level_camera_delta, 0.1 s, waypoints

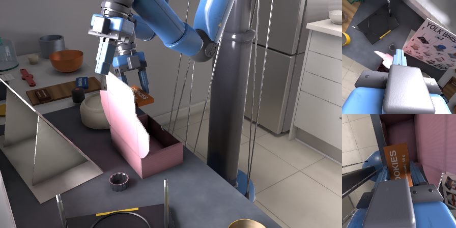R -115 444 946, 20 93 -30, -84 1 -54, 56. L -167 283 736, -25 89 -38, -84 0 55, 0. Base. Camera 1421, 0 48 87, 100 1 0

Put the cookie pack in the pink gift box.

R510532462500500500491 L500501500500500501501 B500500500
